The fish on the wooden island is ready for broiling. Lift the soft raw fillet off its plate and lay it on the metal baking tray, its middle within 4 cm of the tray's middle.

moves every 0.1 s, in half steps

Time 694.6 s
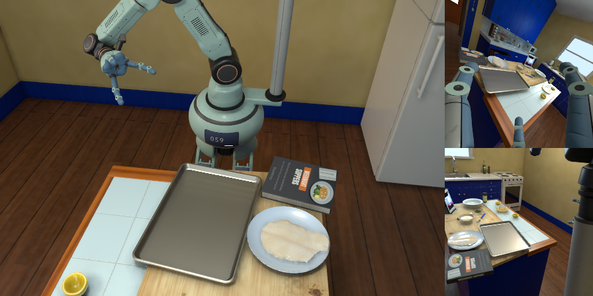C539 R426642511560507420420501440142t500418647i571541647m429541647e457585565

hold
Rt500498499i502501499m498501499
Rt500490495i509505495m491505495
Rt500481488i517510489m483510489
Rt500476483i521512484m479512484
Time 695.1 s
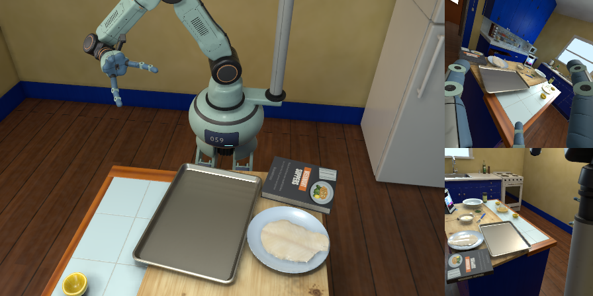C539 R426642511560507420420501440142t500404638i582548640m418547640e457585565

Rt500481485i517510486m483510486
Rt500491491
Rt500498497
hold
Rt500501501i499499501m501500501
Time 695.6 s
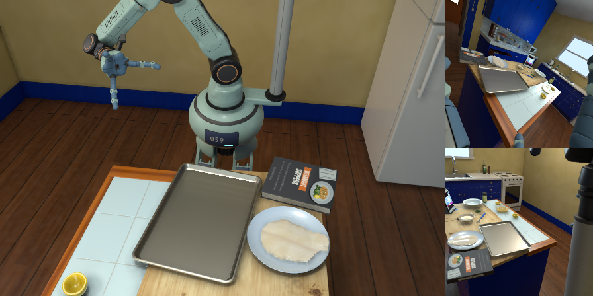C539 R426642511560507420420501440142t500391627i596555629m404555629e457585565

R502500496502498503500t500512510i488493508m512493508
R504500492506496511500
R517504476511494520500t500512509i490494507m510494506
R532508454515490526500i491495507m509495507
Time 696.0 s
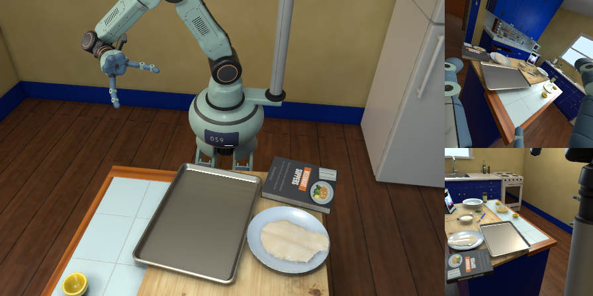C539 R427643509561515422422497438142t500403637i584549636m416549636e460584564

R549514433517488528500t500505503i497498503m503498503
R558518419514488527500t500504503i496498503m503498503
R564520416511490524500i497498502m503498502
R568520418509492521500t500503502
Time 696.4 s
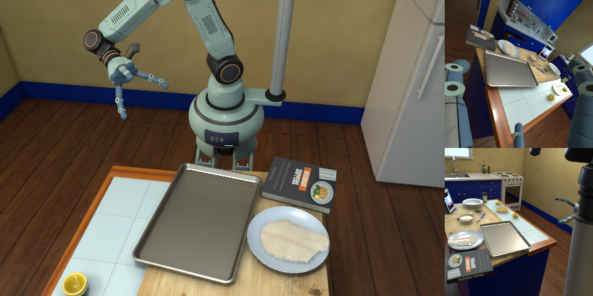C539 R439647493563535430429490431142t500408641i579546641m420546640e470580559

R571520419508492519500t500505502i492495504m508495504
R571520419509492518500t500499500i500501500m499500500
R571520419508492517500t500506503i492496504m508496504
R572520420505492516500t500499499i502501499m498501499
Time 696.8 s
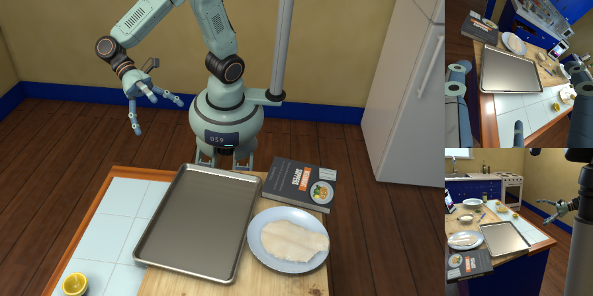C539 R455651475562547437435485425142t500411643i575544643m424543643e479579556

R576522422504492515500t500506503i493496504m507496504
R576524425506492513500t500497499i505502498m496502498
R577524424506492513500
R579524425506492513500i505503497
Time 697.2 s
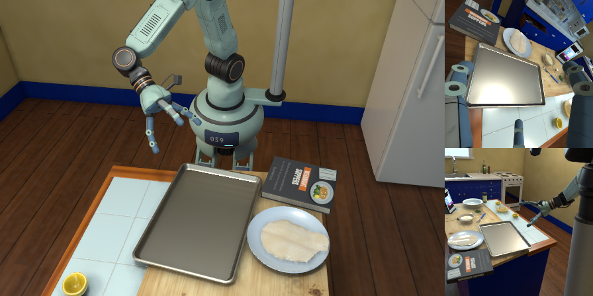C539 R471657459560556443442482421142t500411643i576543644m425543643e483579551

R580524427504492512500
R581524428503492513500
R581526428503492513500
R582526430503492510500
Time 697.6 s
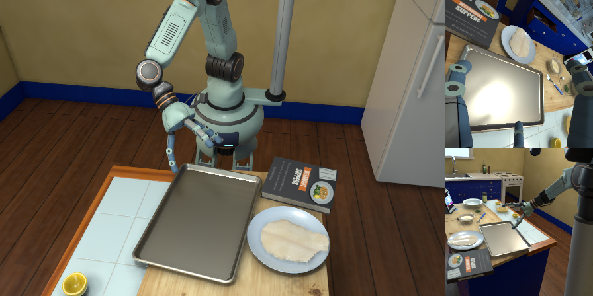C539 R489662443558564449449479416142t500410642i577545642m423544642e486582544

R582526433503492510500
R583526434503492510500
R586528435501492512500
R586528435501492512500
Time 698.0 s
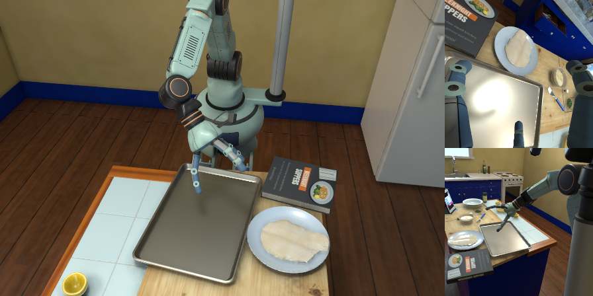C539 R507668429555570454457477413142t500410642i578545642m423544642e490587534

R586528437503490510500
R587530439503490510500
R588532441501490512500
R591532444500488513500
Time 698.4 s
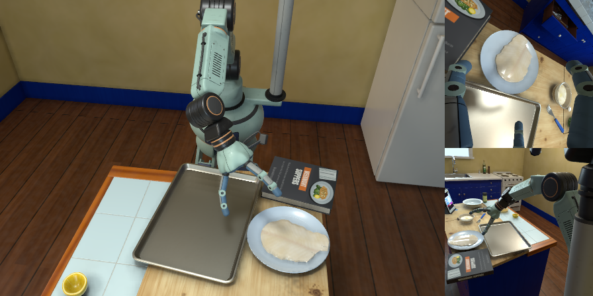C539 R526674416552575460466476409142t500410642i578545642m423544642e496596522

R592534445500486513500
R590536447501486512500
R578536454500484513500
R566536464499484511500
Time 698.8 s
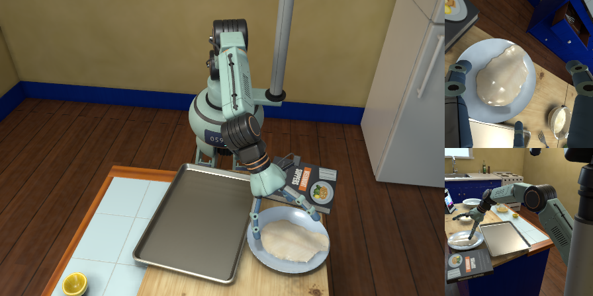C539 R545682405549581467479474406142t500410642i578545642m423544642e505610510

R547532476499484508500
R527526486497488505500
R511516494497492502500
hold
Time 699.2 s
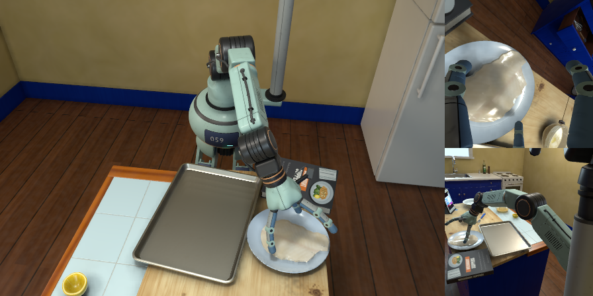C539 R552687402548583470489472405142t500410642i578545642m423544642e509618504

hold
hold
hold
R500500500
R504502499
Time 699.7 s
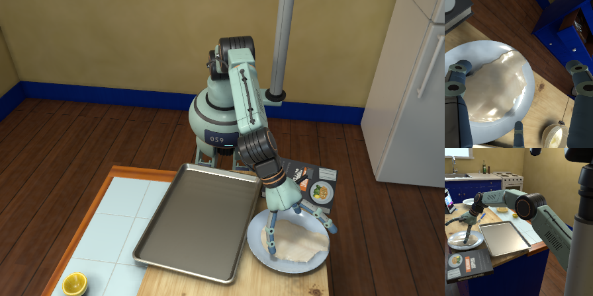C539 R552687402548583470489472405142t500410642i578545642m423544642e509618504

R507506499
R507508499
R506510498
R504510499
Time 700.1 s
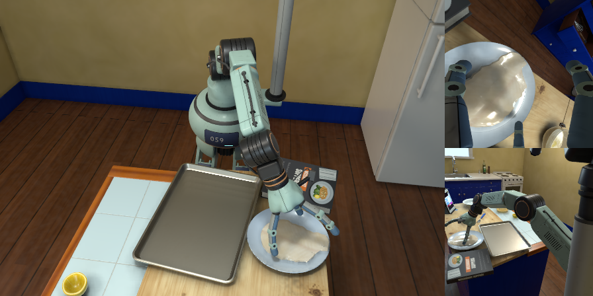C539 R553689401548583470489472405142t500410642i578545642m423544642e510619504

R504510499
R504510499
R503512500
R501512502
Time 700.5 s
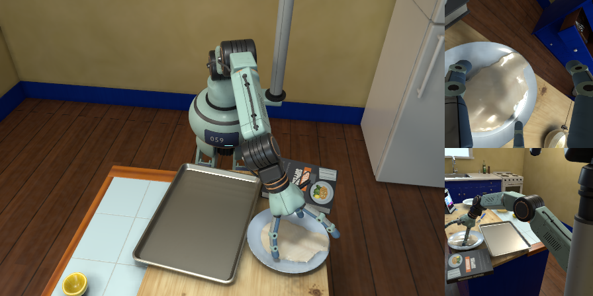C539 R554691401548583470489472405142t500410642i578545642m423544642e510620503

R500512500
R500510500
R500510500
R500510500
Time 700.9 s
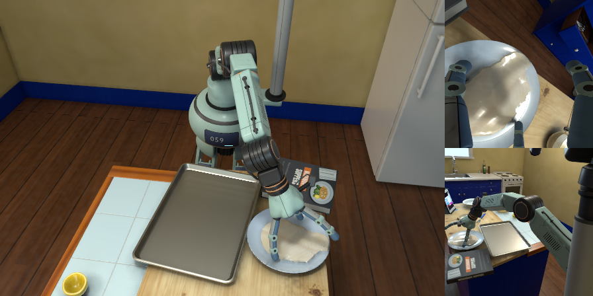C539 R554694402548583470489472405142t500410642i578545642m423544642e511620503

R500510500
R500500500
Rm499500500
Rm499500500
hold
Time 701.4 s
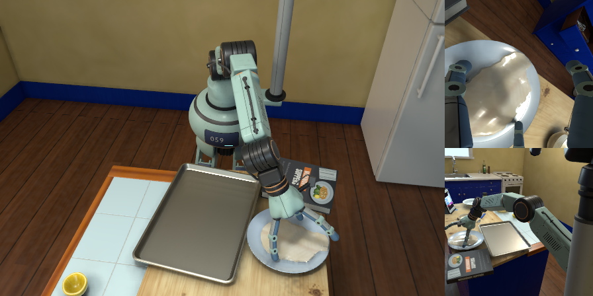C539 R554694402548583470489472405142t500410642i578545642m422545642e511621503

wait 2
R498508501
R494514502502500499500t500505503i497498503m504498503
R491518505503500498500
R491522505505500496500t500509503i492495504m507494503
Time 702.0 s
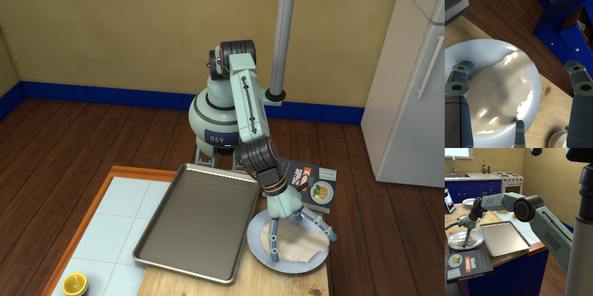C539 R553694402548583471489472405142t500414645i576544644m427547644e510620503

R494526505t500503502i494496503m503494503
R497530505506498495500t500507501i490494501m506489502
R497530505505498493500t500506500i494497500
R497532505501500494500t500506500i491495500m506488501
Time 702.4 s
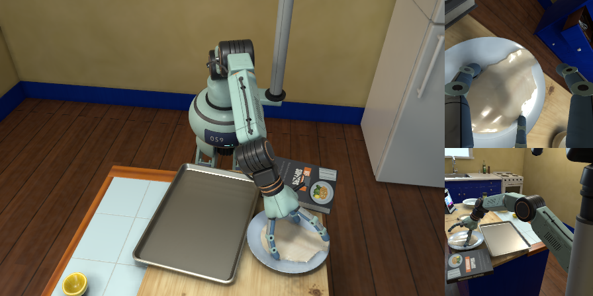C539 R551695404549583472489475404136t500424647i565537646m437541647e509620503

R495528504498500494500t500509500i495498500m507491500
R499522506498500491500t500508500i491495500m506491500
R495524504497500490500t500508500i490494500m508488501
R494524502497498490500t500509500i489494500m507488501
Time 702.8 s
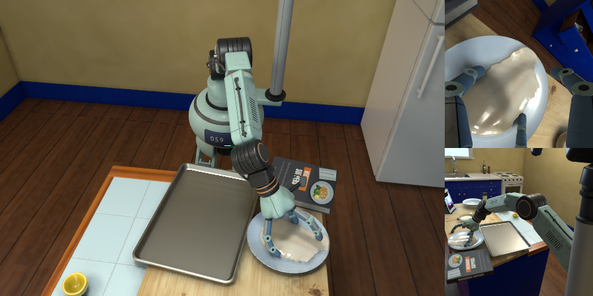C539 R550697404552580470487473405118t500431646i556532646m446540645e507619504

R494524502497498492500t500509500i490494500m509487501
R497524502497498492500t500509501i492495500m509486501
R497524502t500510501i491495500m509486501
R496524501496500495500t500510501i491495500m508486501
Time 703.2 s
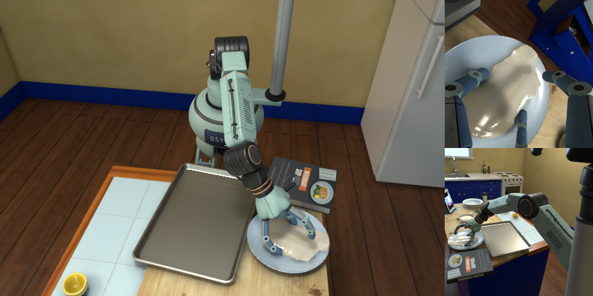C539 R549697405557577470486473405098t500438646i545526646m456535645e506618504

R497524500495500494500t500511501i491495500m508486501
R496524498t500512501i492495500m496493501
R496526498495498497500t500514501i496498500
R496526498495498497500t500501501i492495500
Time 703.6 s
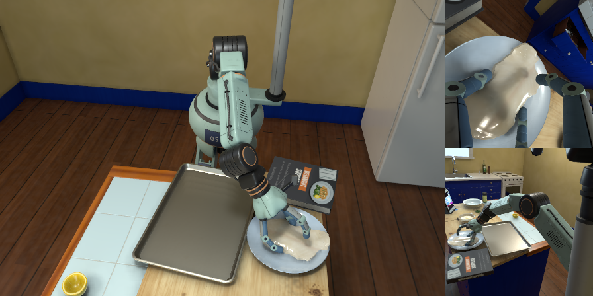C539 R548698406560574469484473405084t500443646i535520646m460533646e504618504

R496526498t500506500i495497499m502489500
R496528498497500500500t500513500i488493497m511483499
R496528498t500521499i482490494m520478496
R496526495498498501500t500522498i483490493m520478495
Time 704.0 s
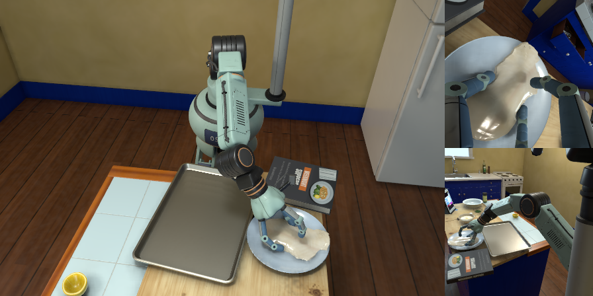C539 R548698407561573469483474405064t500449646i523513644m468528645e503617504

Rt500521497i486492494m518480494
Rt500520497i490494497m516482494
Rt500519497m514483495
Rt500518497i495497500m513484495
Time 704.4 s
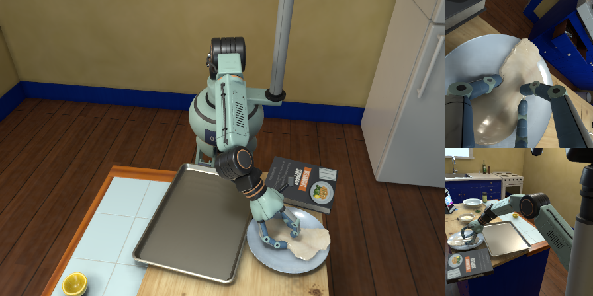C539 R547699407562573470484475405037t500459645i508505639m479521644e503618504

Rt500518496i496498499m512484494
Rt500518496i496498499m512484494
R502516496i497498499m511483494
Rt500516496i497498499m511483494
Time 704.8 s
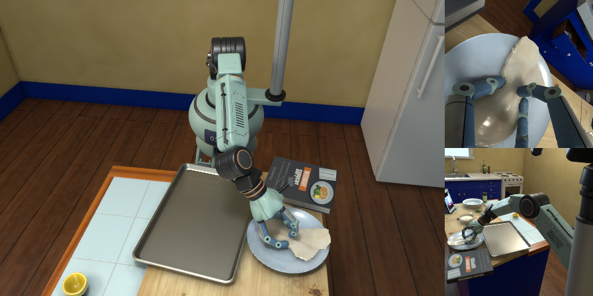C539 R547699407561573470484474405028t500464645i504502638m483520643e503618504

Rt500514497i499500501m509485496
Rt500512498i502501503m505487497
Rt500510499i504502504m503487498
Rt500509499i505503503m502488498
Rt500508499i505503503m501488499
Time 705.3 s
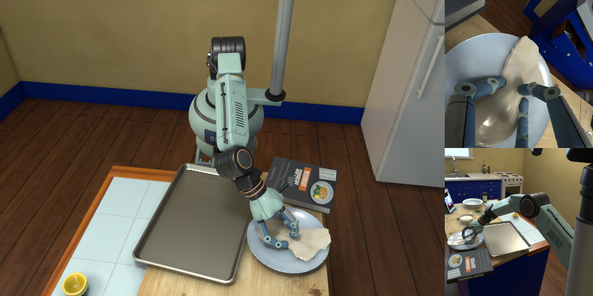C539 R547699406561573469484474405031t500465645i507504641m482521645e503618504

Rt500506499i505503502m500489499
Ri504502502m500489499
Rt500506500
Rm503487498
R505514496497500502500
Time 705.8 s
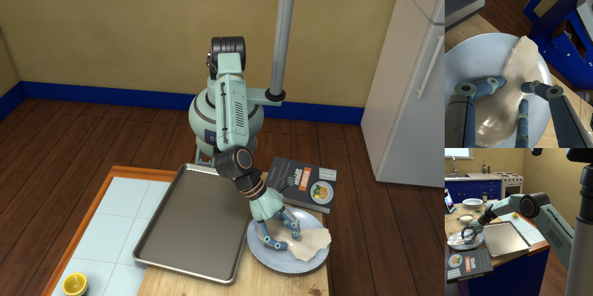C539 R547699406561573469484474405037t500464646i511506643m479523646e503618504

R505504496492500506500t500504499i505503501m500489499
R508492497486500508500t500503500i512507503m495492500
R510488497488500507500t500491500i527516503m483500501
R508488497t500502500i517510502m492495500
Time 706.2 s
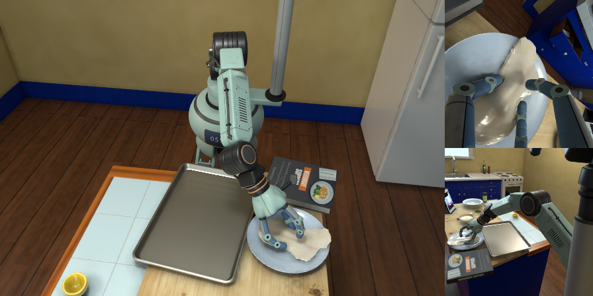C539 R548697406558573465485467407057t500457647i523513646m469525647e504615506

R505490496t500493499i520511500m486499499
R505490496t500498500i509505500m492497499
R506488495t500485499i516509500m482503498
R506486495t500493500i507504500m490501499
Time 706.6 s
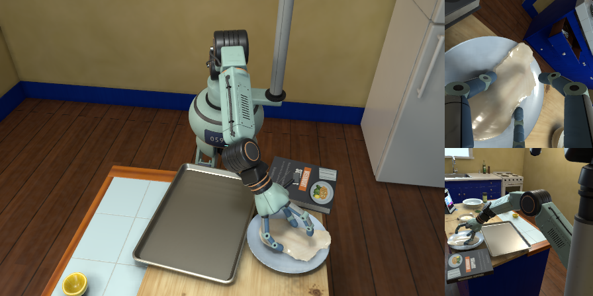C539 R549695405558573464485466407087t500447647i542524647m453526646e505614507

R505488496501500502500t500482499i514508500m482507498
R505490496502500503500t500495499i506504499m498504500
R508494497504500505500t500488500i514508500m493508501
R508496497504500505500t500497501i504503500m502502501
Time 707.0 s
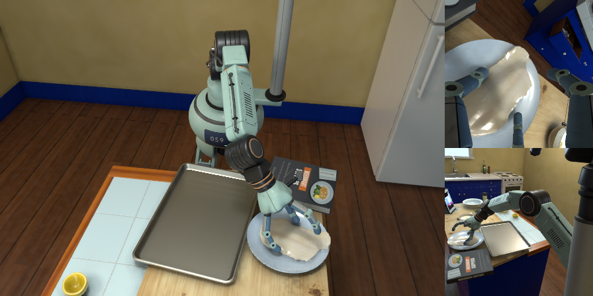C539 R550692404556575465486467406114t500434646i554531647m442532646e506614506

R506494495504500505500t500489501i512507500m492506501
R505492493505500503500t500494500i504502499m498502500
R506492495t500490499i511506499m490506500
R506490495502500503500t500495499i503502500m497502500
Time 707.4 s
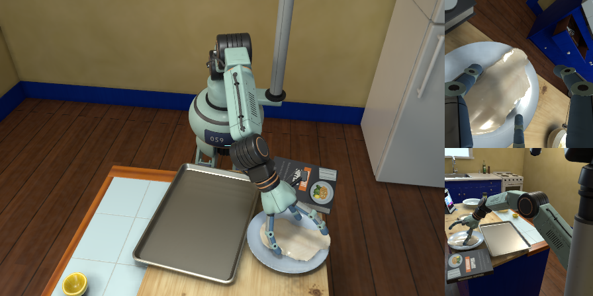C539 R552691403554578468487470405135t500423647i564537647m435537647e507616505

R509492495501500504500t500490496i512507496m489507496
R509496495t500491496i510506496m491505496
Rt500492497
R503500498t500497499
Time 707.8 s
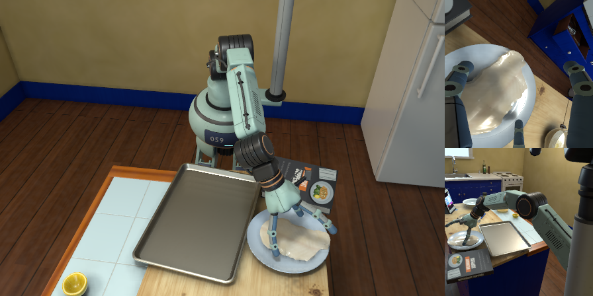C539 R553690403553579468488470405142t500412643i576544643m424544643e508617505

hold
hold
hold
R500504500
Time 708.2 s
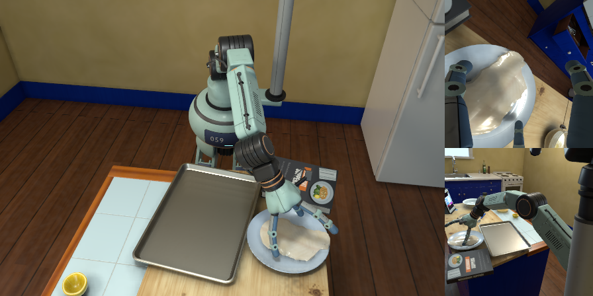C539 R553690402553579468488470405142t500411643i577545643m423544643e509617505

R500508500
R500510500
R498510501
R498512501
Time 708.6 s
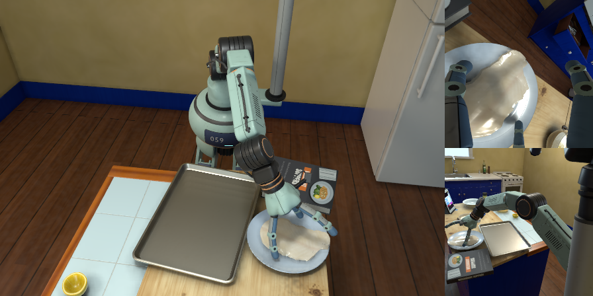C539 R553692402553579468487470405142t500411643i577545643m423544643e509618505

R500512500
R500512500
R500510500
R500500500
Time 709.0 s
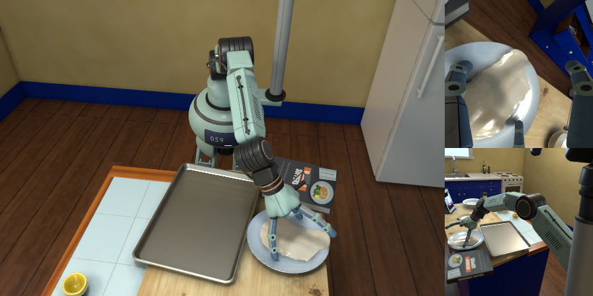C539 R553693403553579468487470405142t500412643i577545643m424545643e509618504

Rm499500499
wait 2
Rm499500500
hold
R500502500
R497508502502500499500
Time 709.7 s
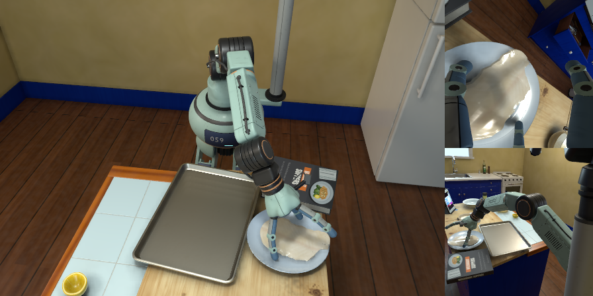C539 R553693402553579468488470405142t500411643i577545643m423545643e509618504

R495512504503500498500t500502501i496498502m502498501
R494516505506500498500t500508504i487493506m511493505
R492520506508500497500t500514505i479488508m518486507
R494524505t500517505i476486507m521484507
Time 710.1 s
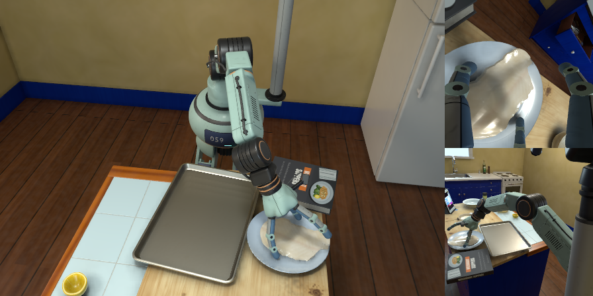C539 R552694404554579471487474404140t500419646i566538648m434540647e508619504

R495524504500500497500t500517505i478487505m520486506
R498522507498500497500t500513503i484491502m516487504
R498520507498500497500t500511501i488493499m513486501
R498520504498500497500t500510500i492495498m509487500
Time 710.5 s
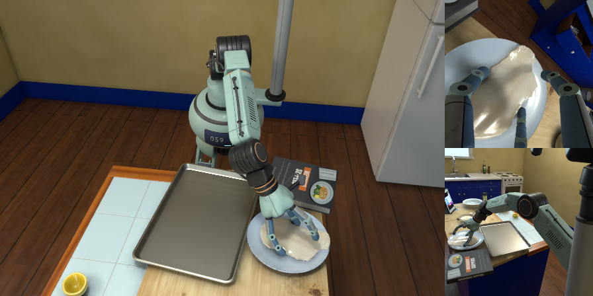C539 R551696405554578469486472405097t500436650i543525652m455533652e507617505

R496520501498500497500t500511499i493496497m508488498
R493520501498498497500t500517497i487492493m516485493
R496520501496498495500t500523495i486492492m517484492
R494518499496500495500t500525494i485491493m518484492
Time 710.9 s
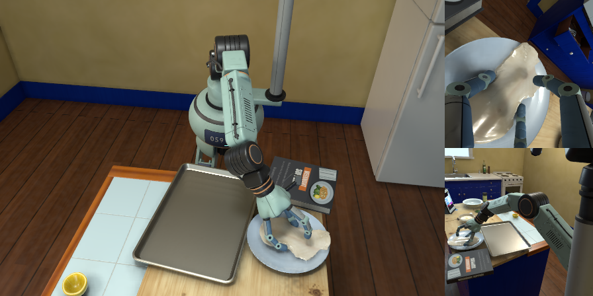C539 R550698406557576470486473405067t500450648i529516645m467525647e506617505

R494514499t500516497i497498499m506491497
R494512499496500498500t500508500i506503503m499495501
R496510501498500497500m499495501
R493512501498500497500t500504501i507504502m500494501
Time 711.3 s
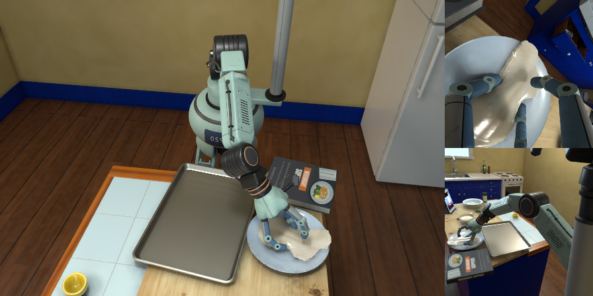C539 R549698406559574468485472405062t500458646i528516646m467526646e505617505

R493514501499500498500t500502500i497499500m501493500
R493516501499500498500t500509498i488493497m509487497
Rt500515496i480489493m517482494
R494518499502500499500t500518496i481489492m520480493
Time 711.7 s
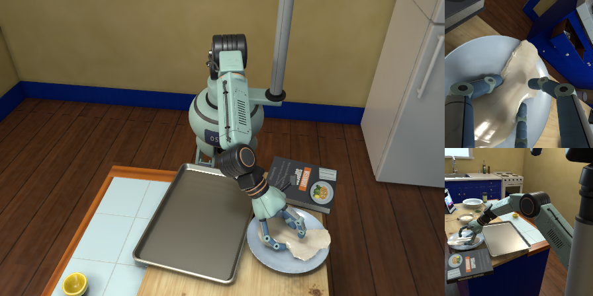C539 R548699407560573468484472405051t500461645i519511643m471525646e504617505

R496516501t500517496i487492494m518482493
Rt500516496i492496497m515483493
R498512497t500516496i495497499m514483493
hold
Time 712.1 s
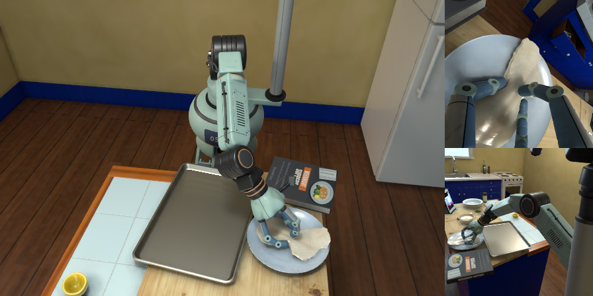C539 R548699407561573469484473405029t500468645i506503638m480520644e504617505

Rt500514497i498499501m512484495
Rt500512498i501501502m508486496
Rt500510498i504502503m505488497
Rt500507499i506503504m503489499
Rt500505499i507504504m500490499
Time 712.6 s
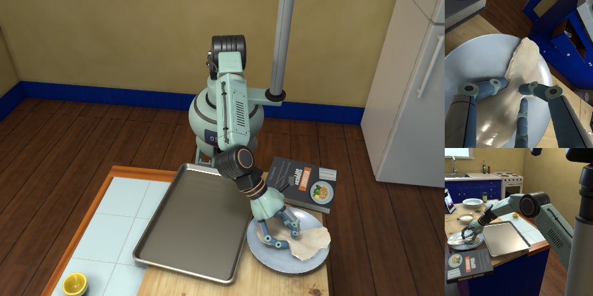C539 R547699407561573469484473405031t500469645i509505642m480521646e504617505

Rt500504500i507504504m500491500
Rt500503500i506503503m500491499
Rt500503500i504502502m501490499
R502506499t500506499i498499499m507487497
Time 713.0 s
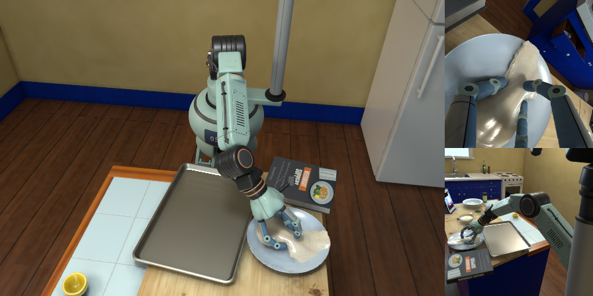C539 R547699407561573469484473405040t500468646i515508645m475524647e504617505

R502496499
R500478500
R497458500t500508498
R491444502
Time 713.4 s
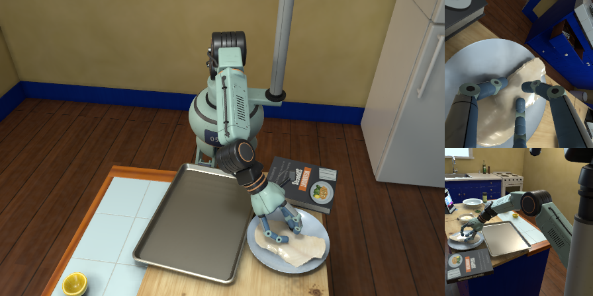C539 R547693407561573468484472405028t500472645i512507644m480513645e503615506

R485438504t500506499i499499500m505494498
R479442506t500504500i498499500
R482462506t500500502i511506503m495502503
R491484502
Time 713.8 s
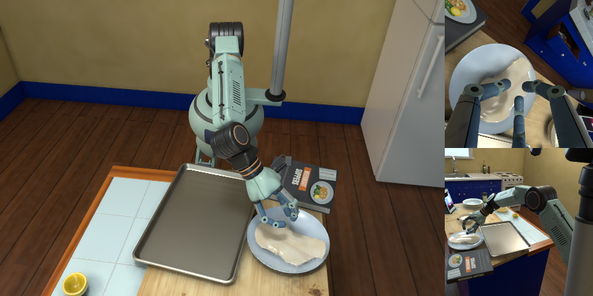C539 R543683408561573468484472405028t500475646i516509645m481511645e502609510

Rt500498501
R500502500
hold
hold
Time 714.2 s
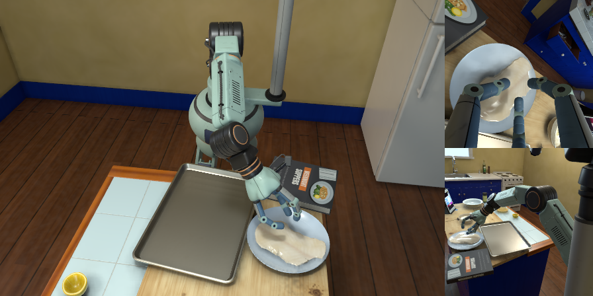C539 R543683408561573468484472405036t500474647i522513646m478513647e502609510

R503500500494500505500t500497500i503502500m497502500
R506500498487500510500t500494500i505503500m495503500
R509502495491502507500t500483500i515509500m485509500
R508506494498502504500t500495500i504503500m496503500
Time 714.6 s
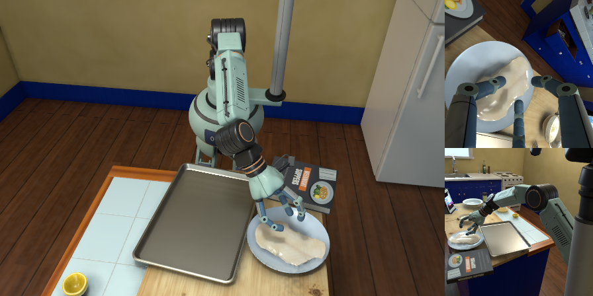C539 R545683407557574464484466407057t500463647i531518647m469518647e503607511

R505512491501502504500t500488500i511507500m489506500
R507514489502504506500t500496500i504503500m495502499
R510514490504504505500t500484500i514508500m485508499
R510516490504504505500t500496500i504502500m496503500
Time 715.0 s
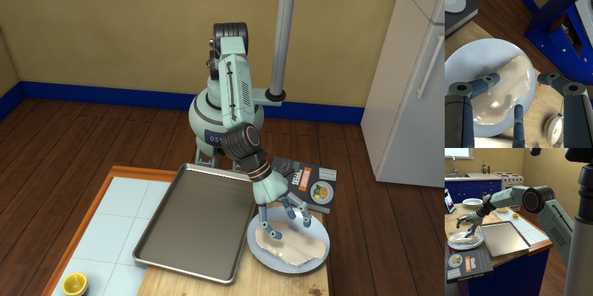C539 R546686405554576464484468407079t500452647i541524647m459523647e505610509

R507518487504504505500t500487500i512507500m488507500
R507518487502506506500t500495500i505503500m495503500
R510516490501506507500t500484500i514508500m486508500
R511512491499504506500t500492500i505503500m495503500
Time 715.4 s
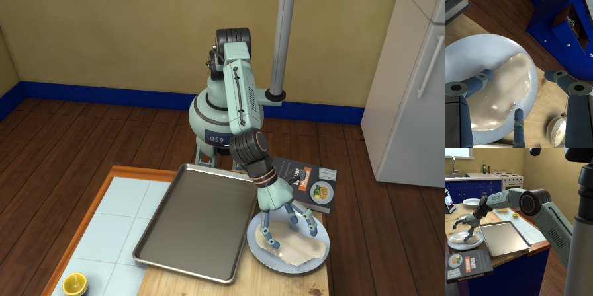C539 R548690403549579463482468407104t500439647i551530647m448530647e507613507

R508508491498502507500t500486499i513507499m487507499
R508506491496502508500t500484499i515508499m485508499
R508502494497502505500
R508500497498502504500t500493500m493504500
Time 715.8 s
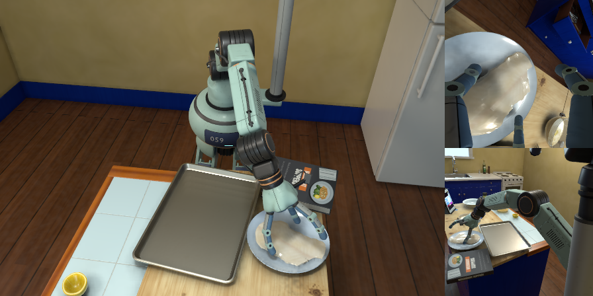C539 R550691401545581461482466408138t500423646i566538646m433538646e509614507

hold
Ri501501500
hold
hold
hold
